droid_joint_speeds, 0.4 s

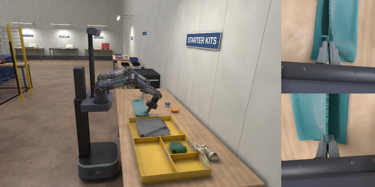R joints 14 67 11 57 -21 82 -83, 531 -232 863, -43 17 -89, 90 0 -44, 3. L joints 13 71 -8 47 17 88 -99, 556 212 876, -36 -57 -74, -90 0 44, 3. Torso joints 581. Base. Camera 185 -1875 1594, 16 94 -30, 99 -16 2

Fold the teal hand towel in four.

[0.00, 0.00, 0.00, -0.01, 0.00, 0.00, 0.00, 0.88, 0.00, 0.00, 0.00, 0.01, 0.00, 0.00, 0.00, 0.88, 0.000, 0.000, 0.000, 0.000]
